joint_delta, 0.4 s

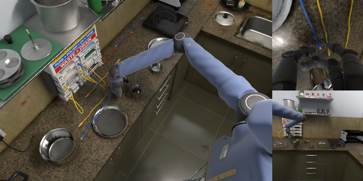R joints 78 50 -100 85 -68 -29 160, 854 -499 43, 24 -29 -93, 76 -53 37, 0, tips 0 -16 169, 15 35 178, -15 -25 119. Torso joints 858. Base. Camera 414 370 1502, 17 -53 -83, -95 -30 0

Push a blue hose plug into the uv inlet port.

R498499500497503500498500t500506499i500494500m500500500 B500500500
